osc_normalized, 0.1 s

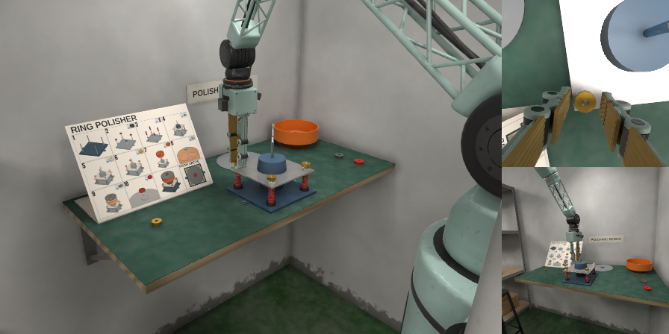R 871 -200 123, 0 0 -100, -97 25 0, 44. Base. Camera -85 608 625, 68 -62 -39, -67 -74 1

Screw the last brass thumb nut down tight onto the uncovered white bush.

[0.001, 0.000, 0.037, 0.000, 0.000, 0.000, 0.50, 0.000, 0.000, 0.000]
